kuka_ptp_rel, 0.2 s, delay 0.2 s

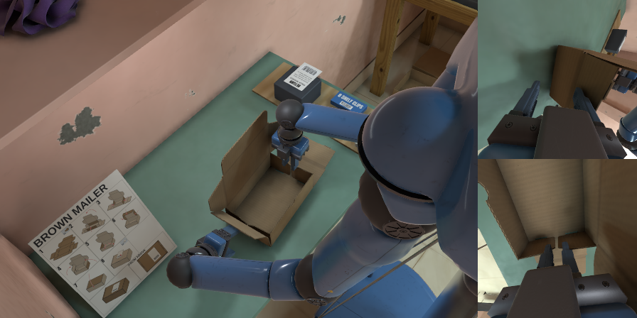R joints -19 6 86 0 -92 -73, 455 -88 75, 1 0 -100, 100 2 1, 20. L joints 24 9 69 45 -98 -24, 444 209 78, 3 -76 -65, 2 -65 76, 67. Torso joints 814. Base. Camera 23 555 1195, 41 -41 -81, -80 -60 -10

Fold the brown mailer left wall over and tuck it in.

R: PTP_REL {A1 -0.10, A2 -0.06, A3 0.14, A4 -0.04, A5 -0.05, A6 0.10}
R: GRIP(22.8)
L: PTP_REL {A1 -3.93, A2 -4.29, A3 5.32, A4 -2.19, A5 7.93, A6 3.13}
L: GRIP(56.7)
SET_base({forward 0.1, left 0.2, turn_left 0.05})
